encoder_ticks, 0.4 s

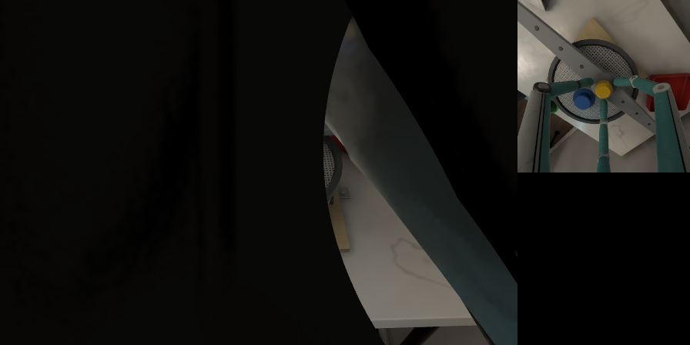R joints 45 51 -57 105 63 -93 123, 537 -296 163, 0 0 -100, 23 -97 0, 40, tips 0 -27 200, 23 13 199, -23 13 199. Torso joints 522. Base. Camera 65 -258 560, 66 -3 -75, -2 -100 1
2558,2623,1398,3248,2761,993,3445,40,0,-27,200,23,13,199,-23,13,199,522,0,0,2048

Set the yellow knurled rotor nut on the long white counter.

2567,2627,1387,3249,2768,998,3339,25,0,-17,200,15,9,199,-15,9,199,522,0,0,2048
